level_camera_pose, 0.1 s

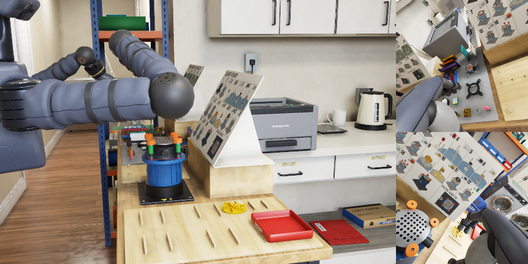R -97 172 1089, 1 100 1, 96 -1 27, 54, tips 15 11 125, 24 79 126, 6 82 125, -10 40 66, -22 39 60. L -320 206 1515, 0 100 0, -85 0 -53, 96, tips 15 12 123, 21 -106 124, 4 -106 125, -13 -107 122, -28 -104 102. Base. Camera 446, 0 20 98, 100 1 0
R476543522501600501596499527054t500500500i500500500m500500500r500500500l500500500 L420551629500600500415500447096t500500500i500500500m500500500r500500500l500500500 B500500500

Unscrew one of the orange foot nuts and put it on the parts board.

R471544531501600501600499501042t500508500i500495500m500495500r500501500 L420552629
